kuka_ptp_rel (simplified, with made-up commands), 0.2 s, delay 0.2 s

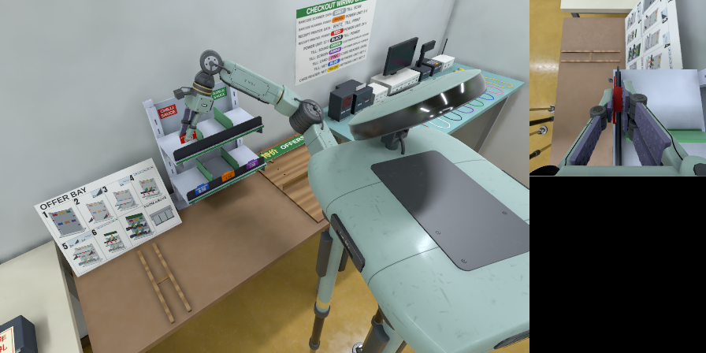R joints -2 116 -65 65 -58 94 -27, 595 451 436, -17 49 -85, 94 34 1, 10. Torso joints 615. Base. Camera -297 410 983, 73 -18 -66, -28 -96 -5

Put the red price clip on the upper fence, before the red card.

PTP_REL {A1 0.02, A2 -0.05, A3 0.00, A4 -0.07, A5 0.00, A6 0.00, A7 -0.09}
GRIP(0.1)
